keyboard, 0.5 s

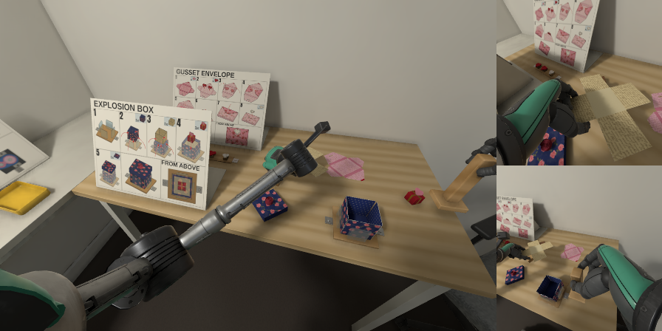R 421 260 278, -59 79 13, 25 2 97, 9, tips 16 28 124, 15 60 126, 6 45 63, -10 43 56, -22 41 51. L 112 441 473, 36 88 30, 64 1 -77, 30, tips 14 -16 124, 15 -78 125, 6 -44 72, -10 -41 64, -22 -39 58. Base. Camera 526, -2 67 74, 100 3 0

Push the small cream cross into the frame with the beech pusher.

R> d15 r6 s5 x9 L> d86 r65 s42 k1 e27 x2 thumb 1 0 0 ring 0 0 1 little 1 0 2
